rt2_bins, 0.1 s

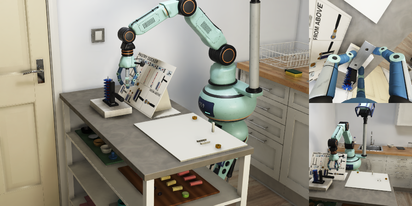R 557 -29 1051, -3 1 -100, 100 0 -3, 51, tips 0 -19 148, 34 22 147, -34 22 147. Base. Camera 1498 1942 1717, -46 -82 -33, -88 48 1

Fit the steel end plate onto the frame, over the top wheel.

0 134 110 133 128 128 128 190 128 128 128 128 128 128 128 128 128 128 128 128
